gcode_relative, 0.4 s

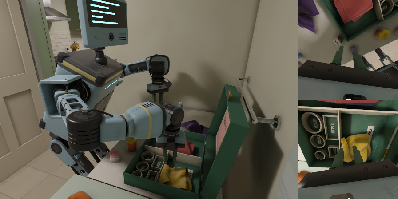R 525 -297 898, 0 1 -100, 100 10 0, 27. L 431 10 1015, 0 0 -100, -82 -58 0, 30. Base. Camera 546 -884 1389, -17 92 -36, 98 18 0

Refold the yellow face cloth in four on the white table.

T1 G91 G1 X-2.9 Y4.4 Z-14.6 A0.0 B-0.1 C-14.6 S27.0
